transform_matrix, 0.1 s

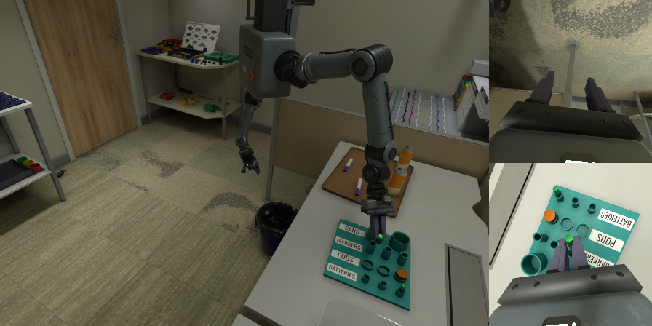R 157 -774 846, -5 -52 -86, -98 18 -5, 13. L 69 224 441, 42 28 -87, -56 83 0, 60. Base. Camera -517 -1295 1581, 27 79 -56, 96 -29 4
right matrix: -0.180 -0.982 -0.050 0.157 -0.838 0.180 -0.515 -0.774 0.515 -0.050 -0.856 0.846; gripper: 0.013
left matrix: -0.720 -0.555 0.417 0.069 -0.482 0.832 0.276 0.224 -0.500 -0.002 -0.866 0.441; gripper: 0.060
base: 0.000 0.000 0.000

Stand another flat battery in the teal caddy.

right matrix: -0.135 -0.988 -0.068 0.137 -0.760 0.147 -0.633 -0.824 0.636 -0.034 -0.771 0.842; gripper: 0.008
left matrix: -0.719 -0.556 0.417 0.069 -0.482 0.831 0.277 0.224 -0.500 -0.002 -0.866 0.441
